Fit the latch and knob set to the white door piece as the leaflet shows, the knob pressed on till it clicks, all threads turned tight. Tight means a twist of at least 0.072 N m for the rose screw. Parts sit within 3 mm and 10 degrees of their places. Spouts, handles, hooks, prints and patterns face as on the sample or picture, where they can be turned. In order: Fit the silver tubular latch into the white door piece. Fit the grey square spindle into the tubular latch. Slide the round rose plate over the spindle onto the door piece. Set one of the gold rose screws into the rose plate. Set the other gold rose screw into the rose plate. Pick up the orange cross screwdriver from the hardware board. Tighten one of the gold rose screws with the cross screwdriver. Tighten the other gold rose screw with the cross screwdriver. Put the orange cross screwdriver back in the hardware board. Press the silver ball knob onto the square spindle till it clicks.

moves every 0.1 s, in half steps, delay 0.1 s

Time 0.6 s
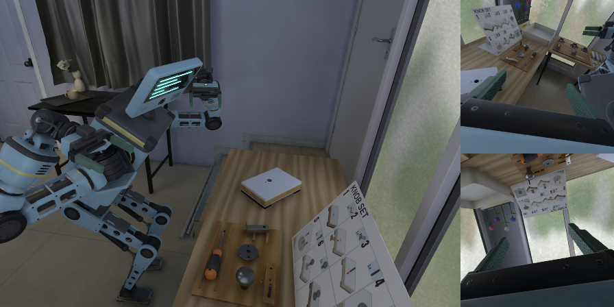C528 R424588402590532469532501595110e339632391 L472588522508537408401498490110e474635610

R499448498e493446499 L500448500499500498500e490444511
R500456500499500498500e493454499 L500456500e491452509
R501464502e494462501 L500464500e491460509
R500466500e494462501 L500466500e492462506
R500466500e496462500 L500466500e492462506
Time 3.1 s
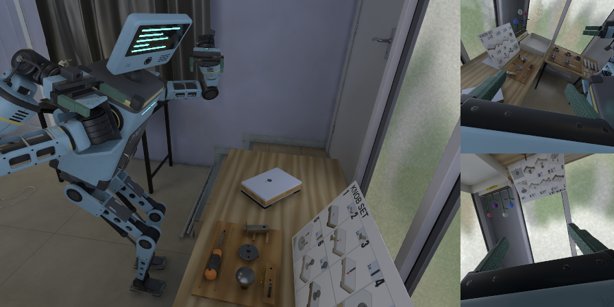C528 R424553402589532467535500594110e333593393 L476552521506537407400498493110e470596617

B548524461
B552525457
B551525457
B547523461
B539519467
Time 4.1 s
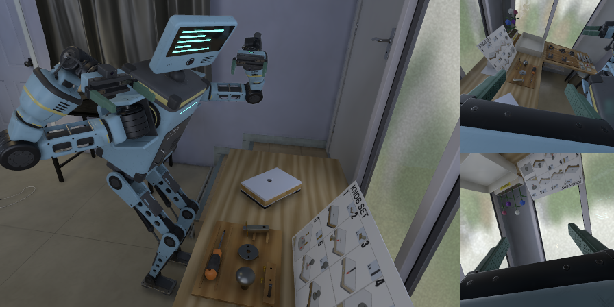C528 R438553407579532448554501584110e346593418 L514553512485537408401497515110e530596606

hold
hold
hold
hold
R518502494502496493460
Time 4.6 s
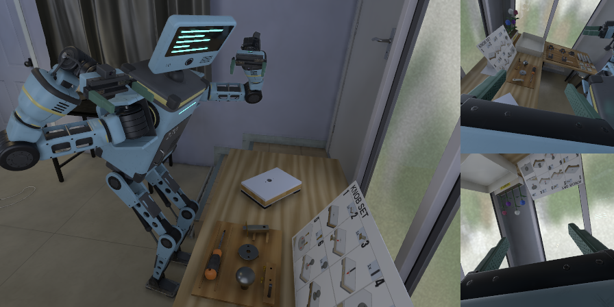C528 R438553407580532449554501584110e346593418 L513553512486537408401497514110e530596606

R539504488506490485460
R555506480508486478460
R567506475509482473460
R570506476511482471467
R570504476512482470500
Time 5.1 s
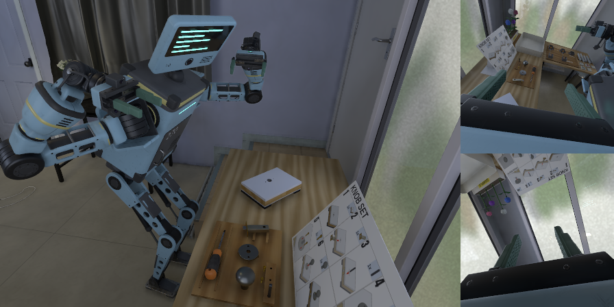C528 R453554401591518462541484590048e350599414 L513553512486537408401497514110e530596606

R570504476511482469500
R570506473509482470500e522516483
R567504473511482471500e526514477
R566504474511482471500e527510476
R555504480509484475500
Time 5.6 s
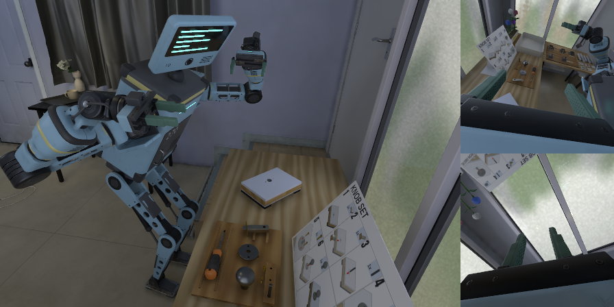C528 R472556394598494479517466593044e356603409 L513553512486537408401497514110e530596606

R540504484508488481500
R521502491
R506500498
hold
hold
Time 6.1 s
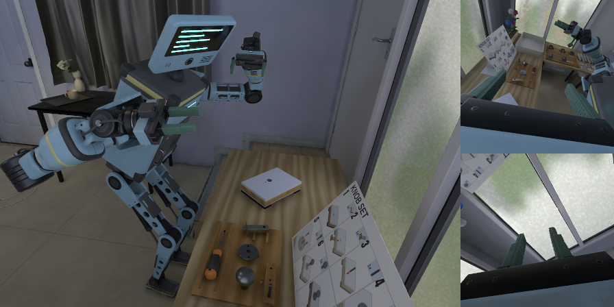C528 R478556392598487484510462592044e358603407 L513553512486537408401497514110e530596606

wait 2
R500500500499500498500
R502498499
R504496499500500497500
R507494499500500497500
R508492501499500496500
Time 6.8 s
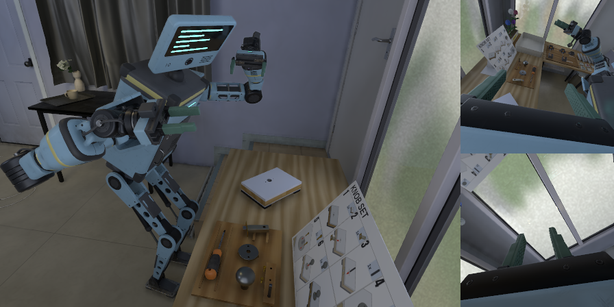C528 R479556392598485484509462592044e359603406 L513553512486537408401497514110e530596606

R510490500498500494500e503488495
R513488500498500494500e507486492
R515486503498498494500e510488490
R516484508497496492500e514488489
R519486511495496491500e514488489
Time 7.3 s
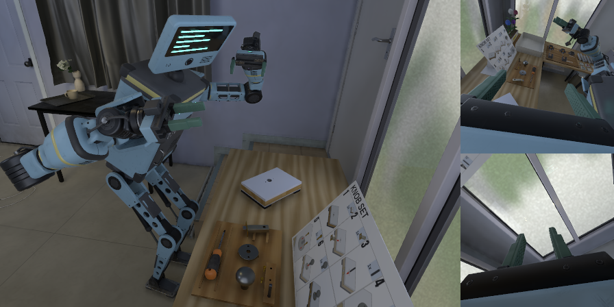C528 R482552392597479486506464593044e361600404 L513553512486537408401497514110e530596606

R520488512495494491500e514488489
R524488517495490491500e517488486
R524488521495488491500e522488486
R527490527494486492500e519486485
R529494533494484492500e520484484
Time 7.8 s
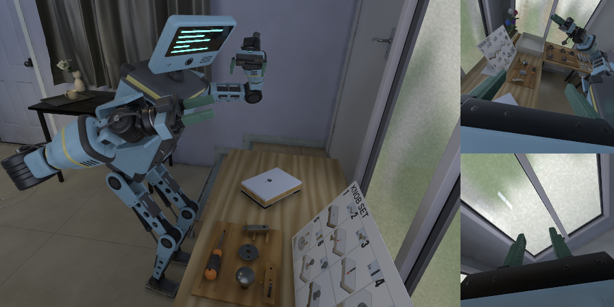C528 R489549398595470497494469595044e366596400 L513553512486537408401497514110e530596606

R529500541493482495500e523486484
R531506547493478498500e528488483
R532512551492476499500e529488485
R532522554490474503500e528482483
R530530558489472506500e530486484
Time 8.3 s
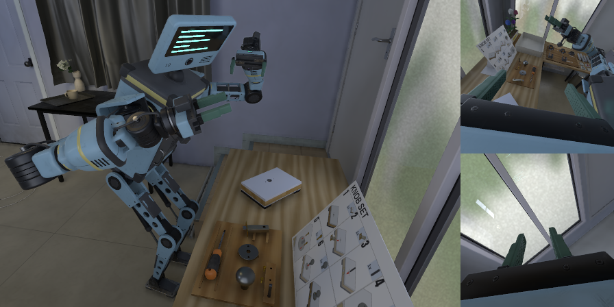C528 R498551411593469519473476593044e374592396 L513553512486537408401497514110e530596606

R529542563490470510500e532492482
R528548565488470514500e535492483
R527560563488470520500e534490486
R524572560487472523500e536492487
R520580555487472525500e536494487
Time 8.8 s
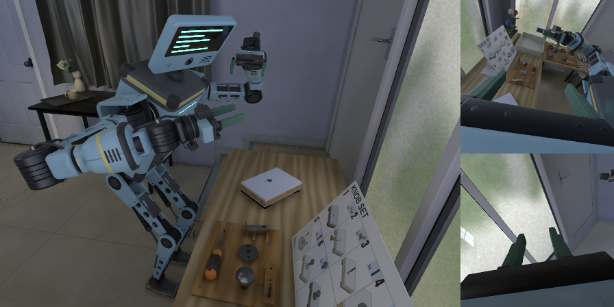C528 R506566428587487547451480585044e383590392 L513553512486537408401497514110e530596606

R518586552488474530500e537496489
R513592546485478532500e537498489
R511600540483480536500
R509604531481484538500
R506604521481490538500
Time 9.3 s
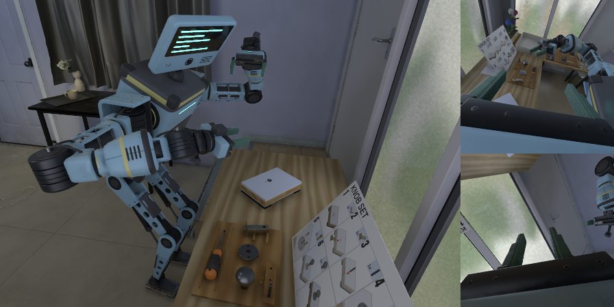C528 R510593440574521564442474577044e394590389 L513553512486537408401497514110e530596606

R503604513481494538500
R502602506480496539500
R502600499478500537500
R500596490479504534500
R499590486476506531500
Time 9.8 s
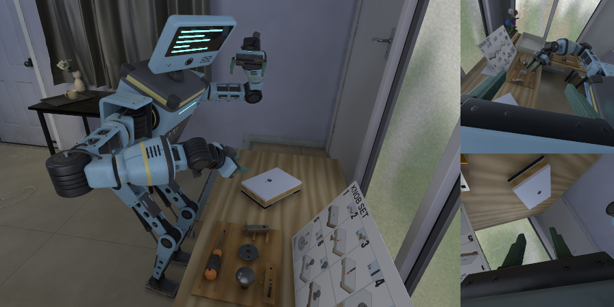C528 R510618441561553559449469580044e402591387 L513553512486537408401497514110e530596606

R500586480475508530500
R501578476478512527500
R502570473479514524500
R501564472478516520500
R502556470478516517500
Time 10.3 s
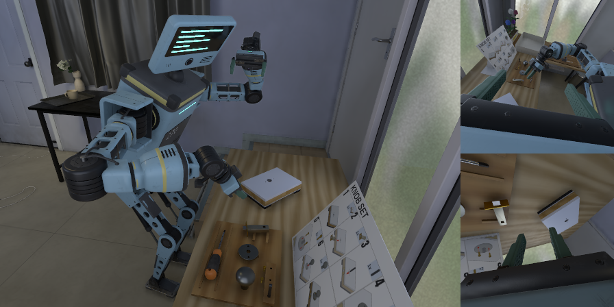C528 R510640435548578539465476591044e411594387 L513553512486537408401497514110e530596606

R503548472480516513500e525518503
R505542473481516512500
R505538473483514511500
R505530473485514507500
R503526478485512504500
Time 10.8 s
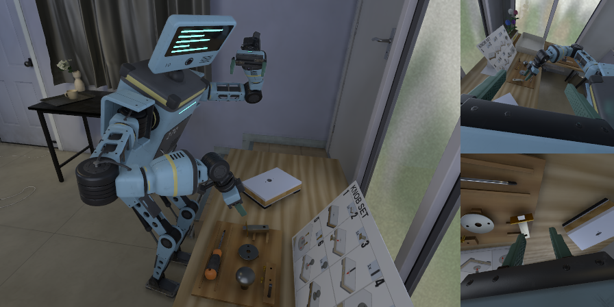C528 R511653427542589516483490598044e418597387 L513553512486537408401497514110e530596606

R504520482488512504500
R503516485490510503500
R503512488491508502500
R503508490494506502500
R502506493496504501500
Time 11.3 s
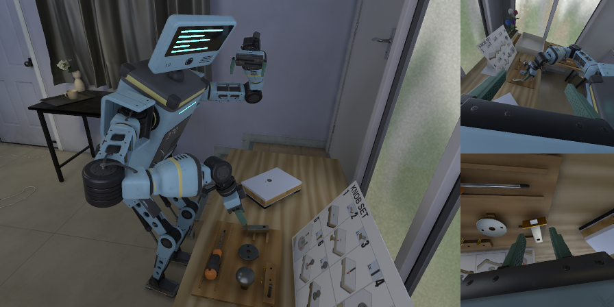C528 R512657423541591504492499600044e421599388 L513553512486537408401497514110e530596606

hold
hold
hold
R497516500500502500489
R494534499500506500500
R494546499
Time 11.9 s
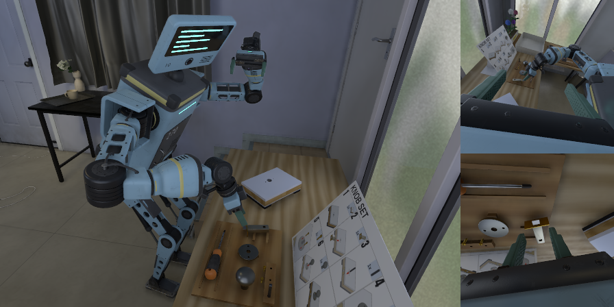C528 R512660422541591503494500600033e421600388 L513553512486537408401497514110e530596606

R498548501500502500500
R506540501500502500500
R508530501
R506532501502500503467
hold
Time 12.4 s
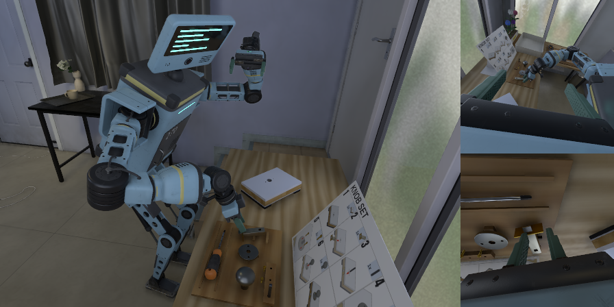C528 R512666422542591500496502600033e422602388 L512553513486537408401498514110e530596606

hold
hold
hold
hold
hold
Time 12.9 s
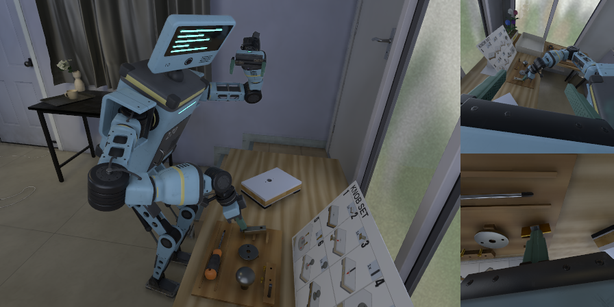C528 R513666421543590500496501600000e422602388 L513553513486537408401498514110e530596606

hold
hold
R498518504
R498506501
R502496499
